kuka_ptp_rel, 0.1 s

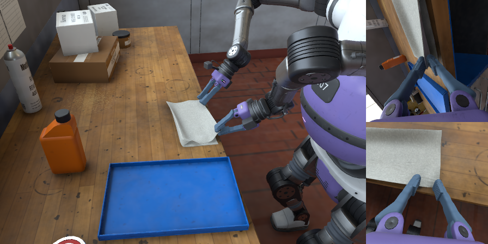R joints 80 57 -117 120 -162 49 102, 488 -234 24, 65 15 -74, 0 -98 -20, 30. L joints 97 -4 -138 108 -158 71 53, 477 -18 39, 80 -18 -57, -58 0 -81, 2. Torso joints 234. Camera 709 722 645, -12 -79 -60, -99 15 0

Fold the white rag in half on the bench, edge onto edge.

R: PTP_REL {A1 -0.12, A2 -0.65, A3 0.27, A4 -0.10, A5 0.20, A6 0.51, A7 0.13}
R: GRIP(30.0)
L: PTP_REL {A1 0.71, A2 1.10, A3 -0.14, A4 -0.42, A5 -0.12, A6 -2.59, A7 -1.00}
L: GRIP(0.0)
